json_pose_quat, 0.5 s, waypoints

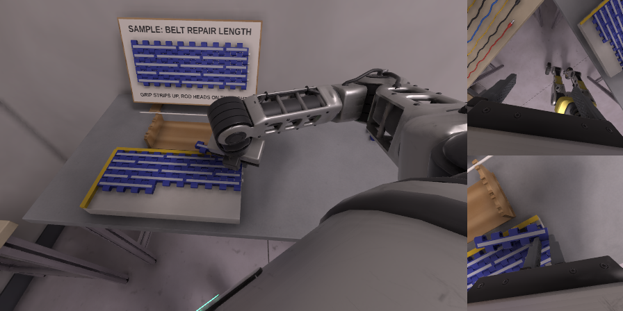R 353 -214 85, 22 -27 -94, -77 -63 0, 17. L 270 300 371, 0 0 -100, 0 -100 0, 110. Base. Head -32 51. Camera 105 -40 483, 54 -33 -78, -53 -85 0
{"right": {"position": [0.353, -0.214, 0.085], "rotation": [0.077, 0.890, -0.421, 0.158], "gripper": 0.017}, "left": {"position": [0.270, 0.300, 0.371], "rotation": [0.000, -1.000, 0.000, 0.000], "gripper": 0.110}, "base": [0.000, 0.000, 0.000], "head": [-0.554, 0.889]}

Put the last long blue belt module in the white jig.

{"right": {"position": [0.315, -0.103, 0.076], "rotation": [0.055, 0.933, -0.317, 0.164], "gripper": 0.000}, "head": [-0.552, 0.889]}
